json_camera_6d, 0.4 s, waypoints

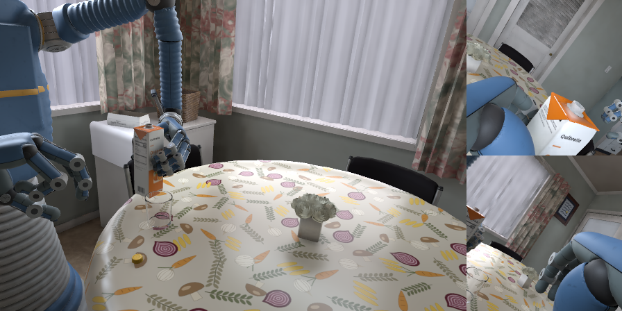R -347 90 655, 51 69 52, 75 -65 12, 45, tips 26 39 198, 42 110 200, 11 110 199, -18 64 107. L -269 6 1014, -51 60 -62, -85 -21 49, 60, tips 26 -29 198, 37 -116 199, 8 -115 199, -22 -114 193. Camera 1282, 6 -94 -34
{"right": {"position": [-0.347, 0.090, 0.655], "rotation": [-0.420, -0.329, 0.846, 0.752, -0.649, 0.121], "gripper": 0.045, "thumb": [0.026, 0.039, 0.198], "index": [0.042, 0.110, 0.200], "middle": [0.011, 0.110, 0.199], "ring": [-0.018, 0.064, 0.107]}, "left": {"position": [-0.269, 0.006, 1.014], "rotation": [-0.159, -0.774, -0.613, -0.847, -0.212, 0.488], "gripper": 0.060, "thumb": [0.026, -0.029, 0.198], "index": [0.037, -0.116, 0.199], "middle": [0.008, -0.115, 0.199], "ring": [-0.022, -0.114, 0.193]}}

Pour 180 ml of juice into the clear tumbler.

{"right": {"position": [-0.347, 0.090, 0.654], "rotation": [-0.419, -0.329, 0.846, 0.752, -0.648, 0.120], "gripper": 0.046, "thumb": [0.027, 0.039, 0.198], "index": [0.042, 0.110, 0.200], "middle": [0.011, 0.110, 0.199], "ring": [-0.018, 0.064, 0.107]}, "left": {"position": [-0.214, 0.008, 1.009], "rotation": [-0.255, -0.648, -0.717, -0.851, -0.200, 0.485], "gripper": 0.046, "thumb": [0.030, -0.067, 0.189], "index": [0.037, -0.094, 0.194], "middle": [0.008, -0.106, 0.197], "ring": [-0.021, -0.109, 0.192]}}
